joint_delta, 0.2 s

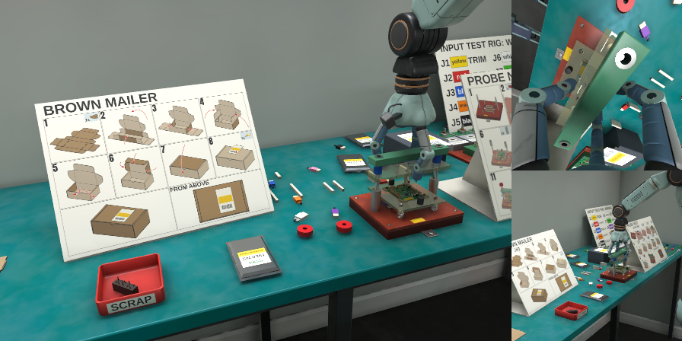R joints -1 6 114 -1 49 1, 392 7 106, 0 0 -100, 100 1 0, 56, tips 0 -42 147, 28 18 146, -28 17 146. Torso joints 163. Base. Camera -232 486 424, 89 -24 -39, -28 -96 -5

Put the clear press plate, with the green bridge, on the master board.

R500504503500492500485t500513497i501493499m499492499
